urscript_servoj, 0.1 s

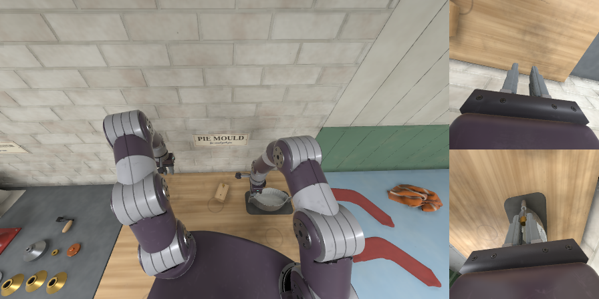R joints -23 37 24 97 2 23 97, 417 -33 972, -1 1 -100, 97 24 -1, 13. L joints 35 25 26 93 0 35 -16, 386 417 1044, -1 -1 -100, -33 94 0, 26. Torso joints 833. Base. Camera 20 21 1709, 66 16 -74, 24 -97 0
servoj([-0.4030, 0.6446, 0.4117, 1.6845, 0.0279, 0.4033, 1.7012]) # right
rq_move(219) # right
servoj([0.6116, 0.4437, 0.4611, 1.6289, 0.0041, 0.6150, -0.2756]) # left
rq_move(185) # left
set_torso([0.833])
set_base([0.000, 0.000, 0.0000])

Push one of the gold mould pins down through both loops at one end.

servoj([-0.4050, 0.6669, 0.4211, 1.6734, 0.0292, 0.3821, 1.7014]) # right
rq_move(255) # right
set_base([0.000, 0.000, 0.0004])
